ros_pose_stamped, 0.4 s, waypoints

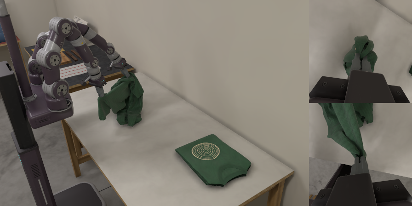R 326 -107 283, 14 4 -99, 40 -92 2, 3. L 581 49 278, 41 -9 -91, 18 -97 18, 7. Base. Camera -229 -1668 1137, 44 75 -50, 84 -54 -6
right_pose: {position: {x: 0.3256, y: -0.1073, z: 0.2829}, orientation: {x: -0.976, y: -0.203, z: -0.072, w: 0.007}}
right_gripper: {position: 0.0030}
left_pose: {position: {x: 0.5813, y: 0.0494, z: 0.2781}, orientation: {x: 0.971, y: 0.108, z: 0.201, w: 0.068}}
left_gripper: {position: 0.0070}
base: {forward: 0.0000, left: 0.0000, turn_left: 0.000}

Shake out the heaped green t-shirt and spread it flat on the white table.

right_pose: {position: {x: 0.3242, y: -0.1136, z: 0.2831}, orientation: {x: -0.975, y: -0.208, z: -0.072, w: 0.003}}
right_gripper: {position: 0.0051}
left_pose: {position: {x: 0.5814, y: 0.0497, z: 0.2784}, orientation: {x: 0.971, y: 0.109, z: 0.202, w: 0.068}}
left_gripper: {position: 0.0051}
